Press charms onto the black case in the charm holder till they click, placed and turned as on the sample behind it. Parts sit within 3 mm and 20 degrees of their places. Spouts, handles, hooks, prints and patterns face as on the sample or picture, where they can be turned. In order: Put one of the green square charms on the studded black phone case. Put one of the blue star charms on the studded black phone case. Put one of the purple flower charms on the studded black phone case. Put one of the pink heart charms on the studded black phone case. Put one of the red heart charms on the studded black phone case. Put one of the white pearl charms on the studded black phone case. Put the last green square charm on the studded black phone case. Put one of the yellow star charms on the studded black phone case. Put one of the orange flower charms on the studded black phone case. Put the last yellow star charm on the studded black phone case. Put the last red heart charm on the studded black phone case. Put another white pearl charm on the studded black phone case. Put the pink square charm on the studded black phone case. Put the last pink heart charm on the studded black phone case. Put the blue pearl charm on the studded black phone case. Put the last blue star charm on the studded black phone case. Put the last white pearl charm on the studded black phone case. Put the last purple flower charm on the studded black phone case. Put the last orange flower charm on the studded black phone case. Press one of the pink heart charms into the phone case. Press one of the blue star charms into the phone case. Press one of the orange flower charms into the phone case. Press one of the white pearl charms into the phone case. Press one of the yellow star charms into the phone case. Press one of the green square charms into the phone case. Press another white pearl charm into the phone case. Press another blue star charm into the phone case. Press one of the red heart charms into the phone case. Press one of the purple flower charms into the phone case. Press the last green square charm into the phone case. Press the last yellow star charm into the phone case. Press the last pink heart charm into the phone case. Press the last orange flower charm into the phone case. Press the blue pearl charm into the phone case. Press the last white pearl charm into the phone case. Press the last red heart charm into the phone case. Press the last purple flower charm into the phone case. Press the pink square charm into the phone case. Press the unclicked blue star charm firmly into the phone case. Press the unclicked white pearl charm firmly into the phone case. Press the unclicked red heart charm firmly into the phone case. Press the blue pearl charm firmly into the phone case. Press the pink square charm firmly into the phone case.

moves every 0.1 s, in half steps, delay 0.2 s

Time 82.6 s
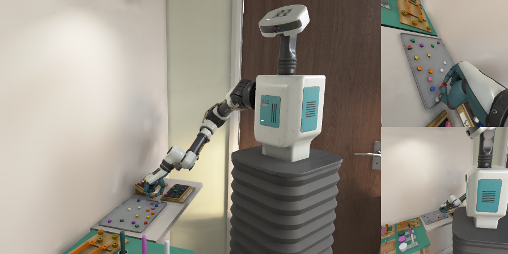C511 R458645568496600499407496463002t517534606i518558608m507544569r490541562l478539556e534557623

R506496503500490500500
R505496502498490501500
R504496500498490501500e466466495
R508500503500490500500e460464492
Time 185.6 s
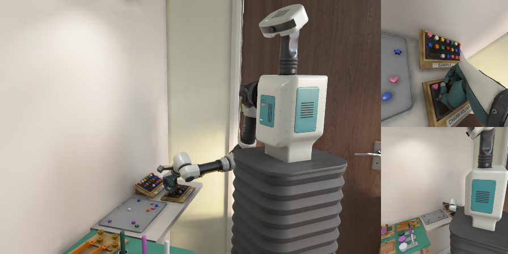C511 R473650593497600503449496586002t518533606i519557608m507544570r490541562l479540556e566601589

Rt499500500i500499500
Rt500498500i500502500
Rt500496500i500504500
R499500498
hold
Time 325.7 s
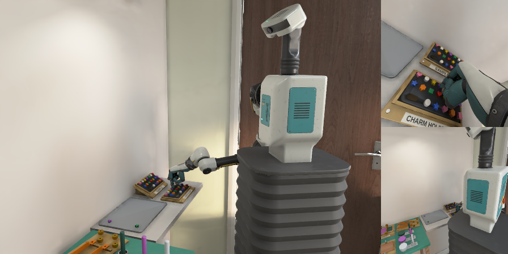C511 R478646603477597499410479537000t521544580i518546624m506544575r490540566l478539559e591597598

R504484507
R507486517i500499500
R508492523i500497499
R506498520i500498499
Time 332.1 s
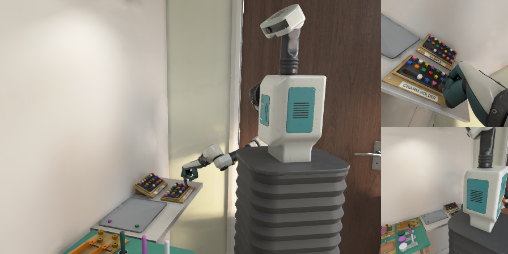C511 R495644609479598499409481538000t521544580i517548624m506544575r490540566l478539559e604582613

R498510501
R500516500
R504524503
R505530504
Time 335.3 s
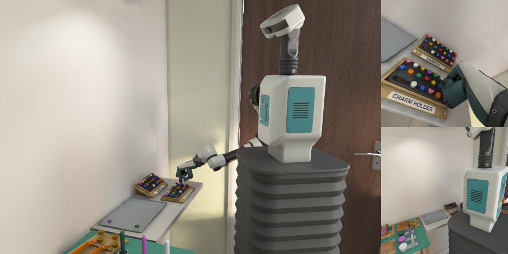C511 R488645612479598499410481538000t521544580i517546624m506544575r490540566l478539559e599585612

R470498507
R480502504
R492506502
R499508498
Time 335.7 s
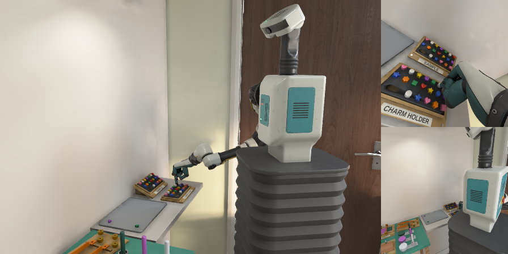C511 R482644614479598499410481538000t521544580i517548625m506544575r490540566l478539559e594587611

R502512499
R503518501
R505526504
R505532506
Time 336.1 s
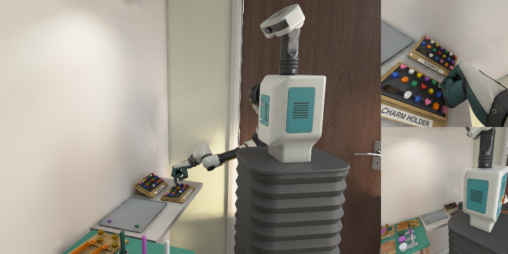C511 R482646614478598500410480538000t521544580i518548624m506544575r490540566l478539559e593588610

R505536506
R505530506i499501500
R506524503i499502501
R504514500
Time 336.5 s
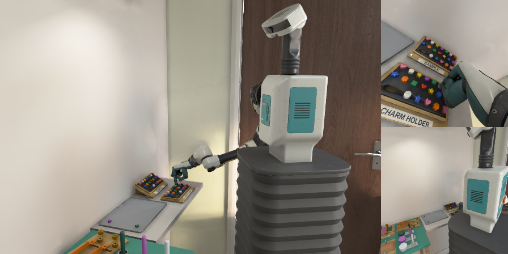C511 R482646614476597500410478537000t521544580i518546624m506544575r490540566l478539559e593589610

R504502498
R502494499i499503501
R503488501
R504484507i499503501
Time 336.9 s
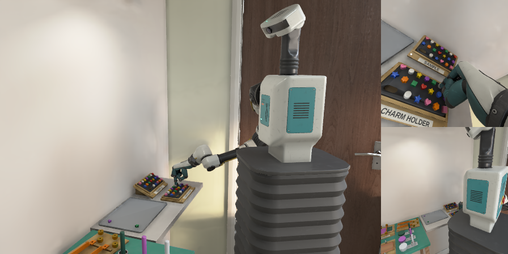C511 R482646614478598499410480538000t521544580i517547624m506544575r490540566l478539559e593588610

R507486517i499500500
R507492521i500499500
R507498521
R502502512
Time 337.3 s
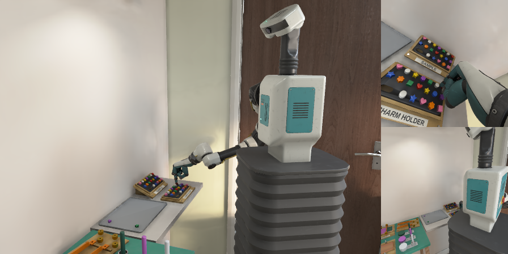C511 R483644617479598499410481538000t521544580i517549625m506544575r490540566l478539559e594585614

R500506504
R499504498
hold
hold
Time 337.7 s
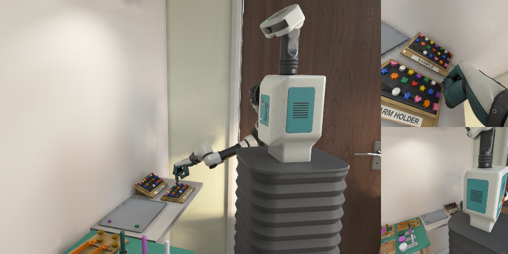C511 R484645620479598499410481538000t521544580i517548625m506544575r490540566l478539559e594582617

R500504500
R501510502
R503516501
R506526503i500499500
R507532505
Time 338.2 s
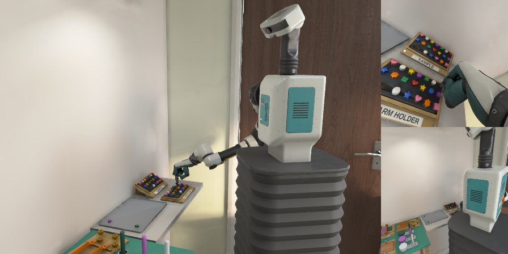C511 R484646620478598499410480538000t521544580i517548625m506544575r490540566l478539559e594583616

R505534506
R505528506i500501500
R505522504
R504512503
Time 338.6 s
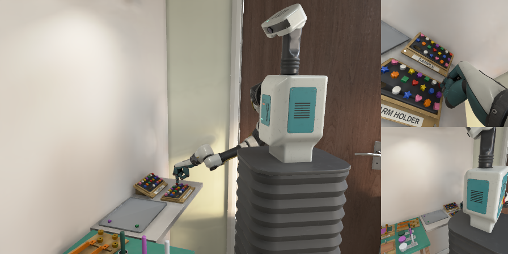C511 R484646620476597500410478537000t521544580i517547624m506544575r490540566l478539559e594584615

R504502498
R504494495
R506488495
R516484492
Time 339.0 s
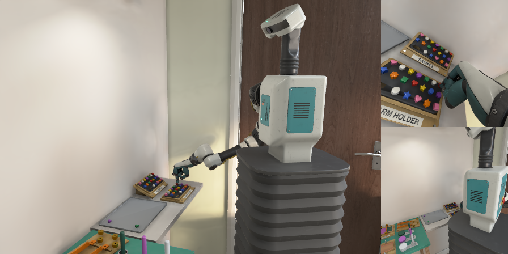C511 R484646620478598499410480538000t521544580i518546624m506544575r490540566l478539559e594583616

R526486489i500502501
R529490487
R525498487
R516504492
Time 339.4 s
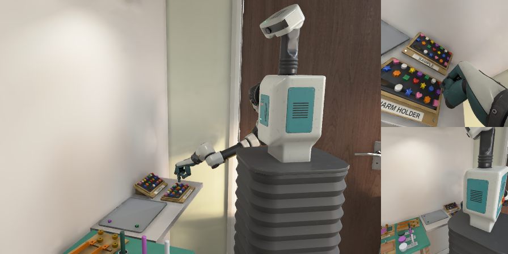C511 R487644619479598500410480538000t521544580i518546624m506544575r490540566l478539559e596580618

R507506496
R502510499
R500512500
R500516500
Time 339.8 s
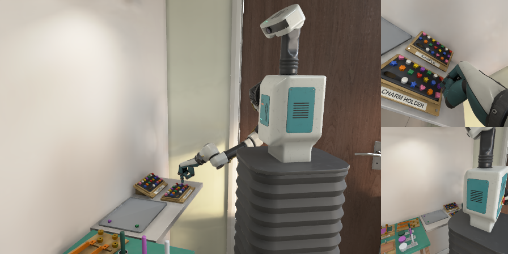C511 R491645618479598499410480538000t521544580i518548625m506544575r490540566l478539559e599579618

R504524503
R505530504i499501500
R505532504
R503528505
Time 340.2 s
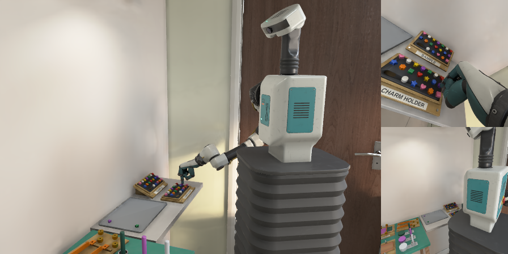C511 R491646618477597500410479538000t521544580i518547624m506544575r490540566l478539559e599580617

R504520503i499502501
R503510501
R502500499
R501494497
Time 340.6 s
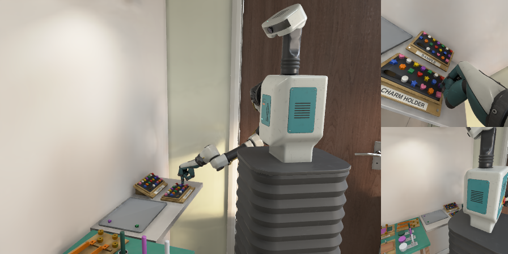C511 R491646618477597499410479537000t521544580i517546624m506544575r490540566l478539559e599580617

R504488495
R513486491
R523486488
R529492487
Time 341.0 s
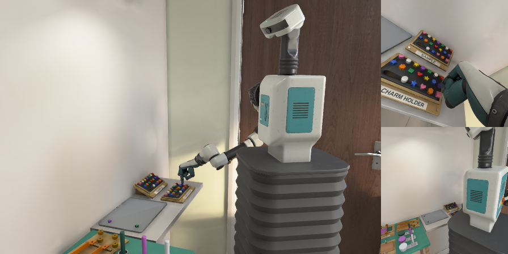C511 R491645618479598499410481538000t521544580i517548625m506544575r490540566l478539559e599578619

R526498489i500499500
R516504492
R506506495
R501510497
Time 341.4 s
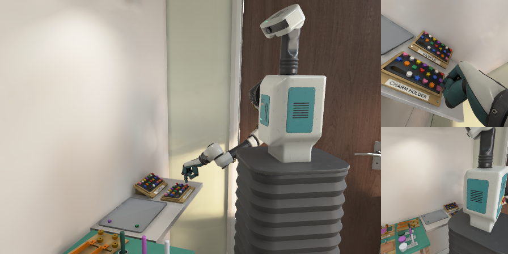C511 R497644616479598500410480538000t521544580i517548625m506544575r490540566l478539559e603574621

R499510498
R498516501
R502522504i500502501
R505528504i500502501
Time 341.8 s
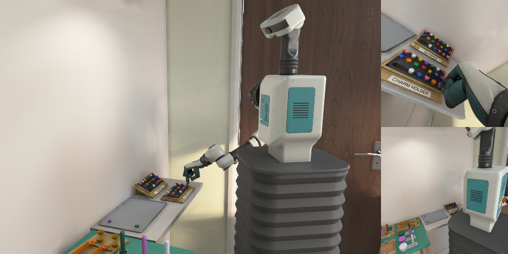C511 R497646615478598499410480538000t521544580i517546624m506544575r490540566l478539559e604575620

R505530506
R503528505i499504501
R503522505i499503501
R501512502
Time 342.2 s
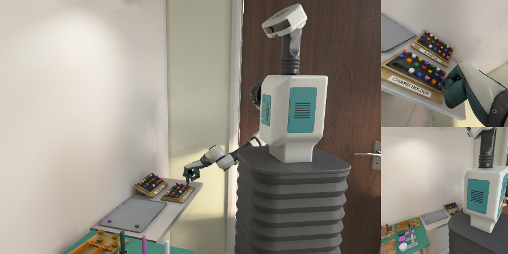C511 R497646615477597499410479537000t521544580i518545624m506544575r490540566l478539559e604576619

R500502500
R499494498i499505502
R501484497i499506502
R502472490
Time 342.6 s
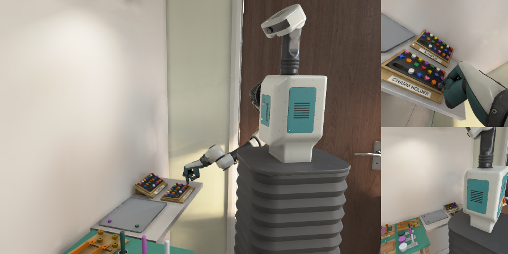C511 R497646615478598499410480538000t521544580i518546624m506544575r490540566l478539559e604575620

R505462479i500499500
R511458465
R514454450
R517452434
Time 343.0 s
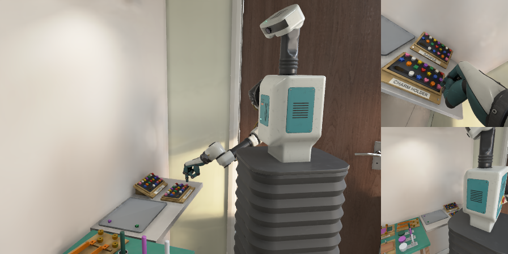C511 R498641614479598499410480538000t521544580i517551625m506544575r490540566l478539559e603570624

R519454424i500499500
R522460421
R523466423
R518476432
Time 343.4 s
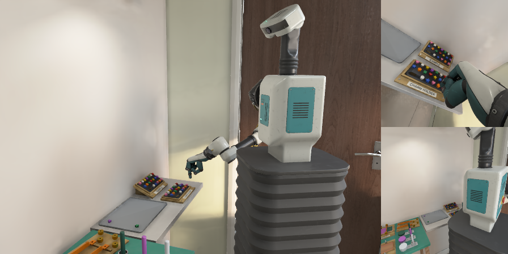C511 R502632602479598500410480538000t521544580i517549625m506544575r490540566l478539559e608572620

R513484443
R508492460
R506498472
R502500483
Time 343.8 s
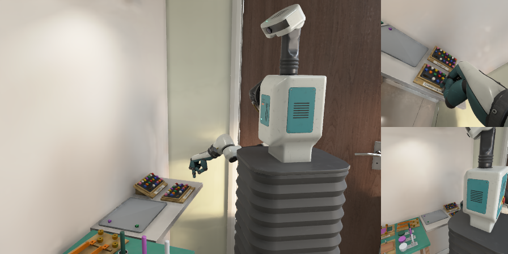C511 R506627588479598500410480538000t521544580i517547624m506544575r490540566l478539559e617588596

R501500488
R499498494
hold
hold
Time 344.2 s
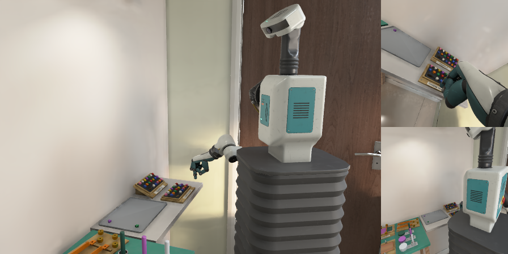C511 R507627585479598499410481538000t521544580i517547624m506544575r490540566l478539559e619592586

hold
R492504497
R485512497
R469520496
R455526496
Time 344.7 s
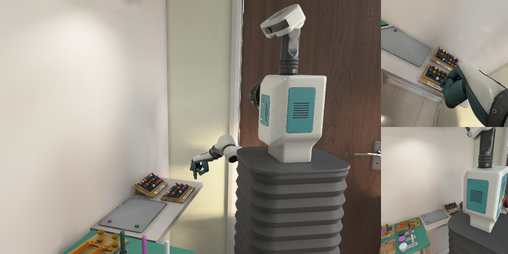C511 R507627584479598499410481538000t521544580i517547624m506544575r490540566l478539559e618592585

R442528497
R433530497
R428530497
R431528498
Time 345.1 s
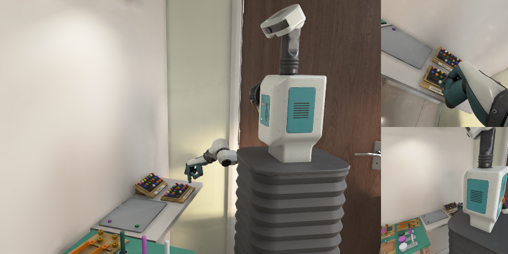C511 R499632584479598499410481538000t521544580i517547624m506544575r490540566l478539559e610598582

R442528497
R453528497
R467524497
R477520499
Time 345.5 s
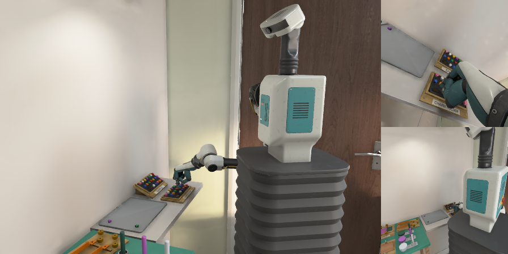C511 R485639584479598499409481538000t521544580i517547624m506544575r490540566l478539559e597603577

R486514499
R492508497
R496504497
R499504498
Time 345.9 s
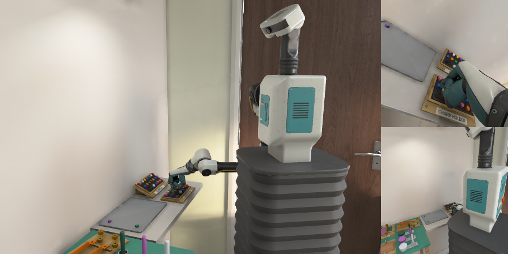C511 R480644584479598499409481538000t521544580i517547624m506544575r490540566l478539559e592605575

hold
hold
hold
R499504498
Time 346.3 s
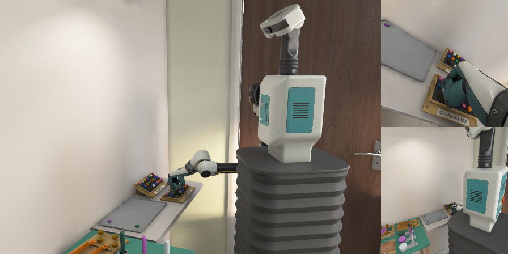C511 R479645584479598499410481538000t521544580i517547624m506544575r490540566l478539559e592605575

R500510500
R503516501
R504522503
R506528503
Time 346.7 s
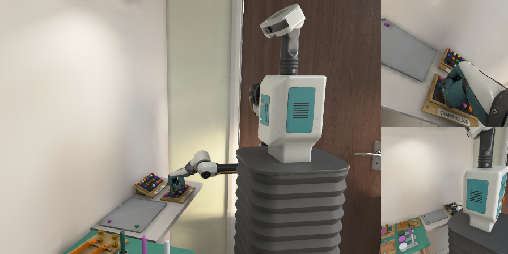C511 R479646584478598499410480538000t521544580i517546624m506544575r490540566l478539559e592605575

R507534505
R507538505
R507540505
R507540505
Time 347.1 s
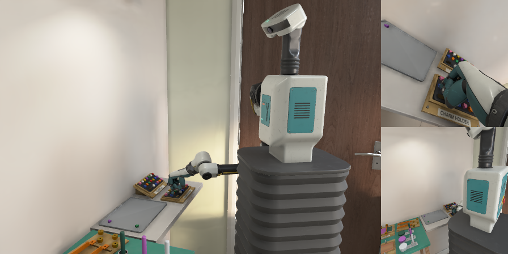C511 R479646584476597499410478538000t521544580i518545623m506544575r490540566l478539559e592605576

R509540504500502491500
R509534504
R508528503
R504516500i499505502
R504504498
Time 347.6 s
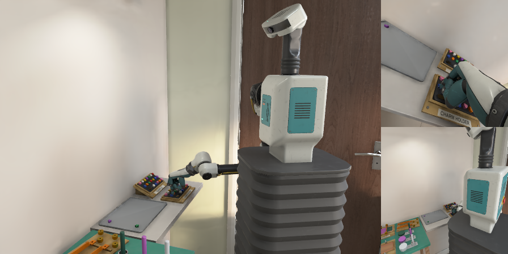C511 R479646585476597499410478538000t521544580i518544623m506544575r490540566l478539559e592605576

R504496498i499506502
R506490499i499506502
R514488506
R524488515i500499500
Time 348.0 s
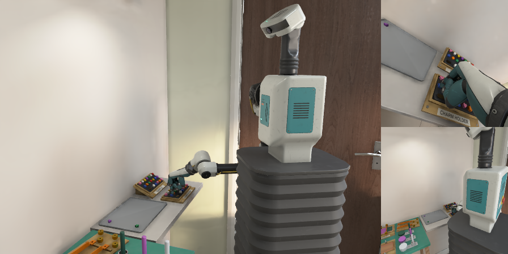C511 R479646585479598499410481538000t521544580i517547624m506544575r490540566l478539559e592605576

R531490524i500497499
R535494527
R533498528
R527500522i500499500
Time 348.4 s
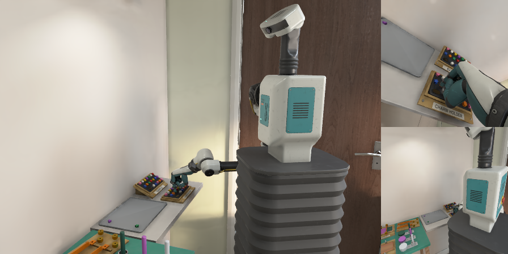C511 R484644588479598499410481538000t521544580i517550625m506544575r490540566l478539559e596603581

R515502512
R507506505
R501508502
R500510500
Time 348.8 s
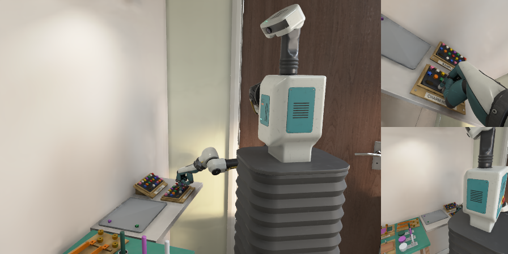C511 R489644593479598499410481538000t521544580i517548625m506544575r490540566l478539559e602598589

R500514500
R503520501
R504526503
R505530504
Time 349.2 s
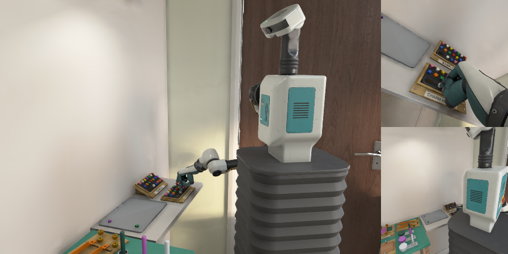C511 R490646593478598499410480538000t521544580i517546624m506544575r490540566l478539559e602598589

R505534504i500503501
R507538505
R507538505i499503501
hold
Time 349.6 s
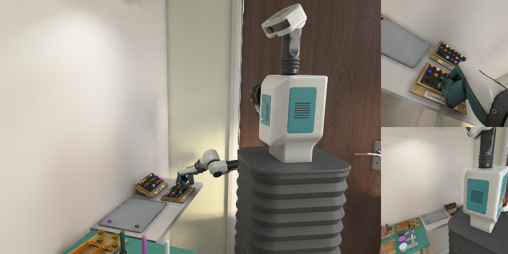C511 R489646593477597499410479538000t521544580i518545624m506544575r490540566l478539559e602598590

R506532503i499504501
R505526502
R504514500
R503502496i499505502
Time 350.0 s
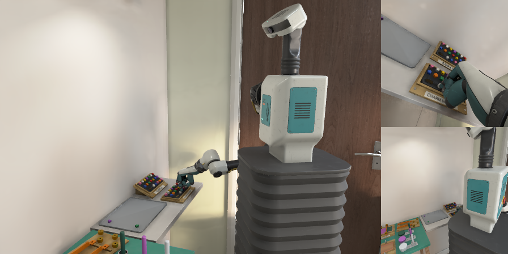C511 R489646593477597499410479538000t521544580i518545623m506544575r490540566l478539559e602598590

R501494497i499505502
R497488499i499506502
R492486506
R487488514i500499500
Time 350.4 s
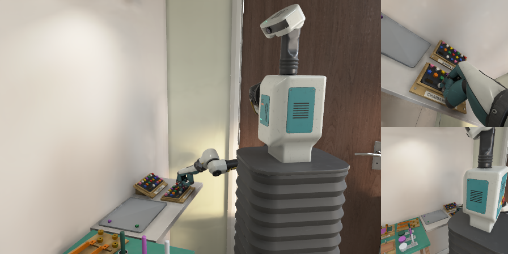C511 R490646593479598499410481538000t521544580i517549625m506544575r490540566l478539559e602598590

R483492520i500497499
R482496525
R483498523
R485500519i500499500
